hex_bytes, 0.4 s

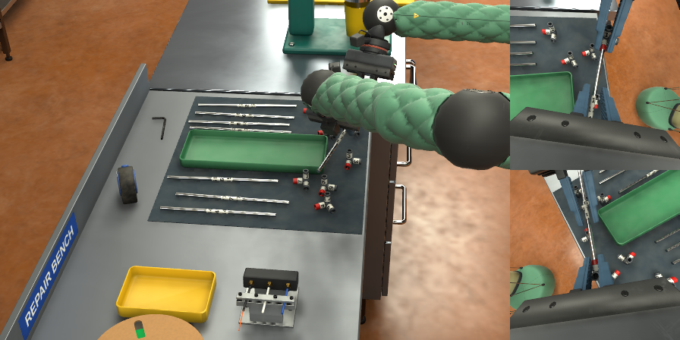R 194 1013 1592, -28 78 -57, -90 0 44, 12. L 152 1017 1507, 27 80 54, 90 0 -44, 20. Camera 1990, -3 60 80, 100 5 0

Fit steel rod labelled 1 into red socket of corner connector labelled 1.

801800801800800800FFF7D880081D800800800D14
